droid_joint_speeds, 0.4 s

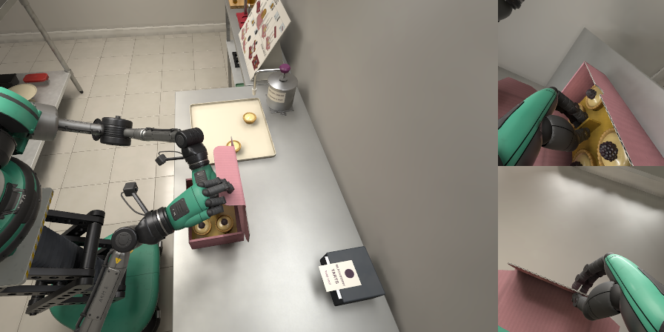R joints 53 42 -47 120 -11 -45 76, 608 -58 222, 79 37 -49, 53 0 85, 2, tips 16 40 123, 24 57 125, 6 57 123, -10 42 56, -22 42 51. L joints 54 19 -36 87 72 -72 -56, 568 -7 37, 28 -21 -94, 0 98 -21, 0, tips 15 -40 124, 24 -52 126, 6 -54 125, -10 -43 56, -22 -42 51. Torso joints 229. Base. Camera 602 -353 740, 12 56 -82, 99 -16 3

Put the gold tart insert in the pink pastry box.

[-0.15, -0.01, 0.01, -0.01, -0.18, 0.07, 0.07, 0.68, -0.004, -0.048, 0.003, 0.000, 0.035, 0.002, 0.002, 0.043, 0.003, 0.000, -0.002, 0.008, 0.001, -0.005, 0.006, 0.00, 0.00, 0.00, 0.00, 0.00, 0.00, 0.00, 1.00, -0.005, 0.046, 0.022, 0.006, -0.023, 0.008, 0.002, -0.020, 0.012, 0.000, 0.000, 0.000, 0.000, 0.000, 0.000, 0.000, 0.000, 0.000, 0.000]
